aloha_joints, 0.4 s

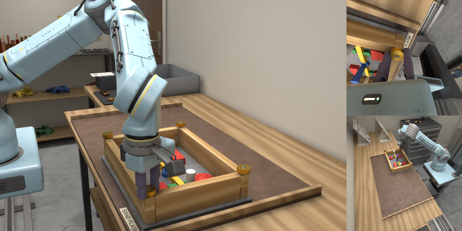R joints 18 56 -63 101 37 73 117, 349 -434 98, 1 0 -100, -87 -50 -1, 28. Torso joints 519. Base. Camera 161 -979 445, 39 86 -32, 91 -41 1
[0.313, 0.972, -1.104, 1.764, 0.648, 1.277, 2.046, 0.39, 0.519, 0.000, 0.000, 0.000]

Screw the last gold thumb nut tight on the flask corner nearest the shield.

[0.328, 0.958, -1.080, 1.757, 0.633, 1.259, 1.981, 0.60, 0.519, 0.000, 0.000, 0.000]
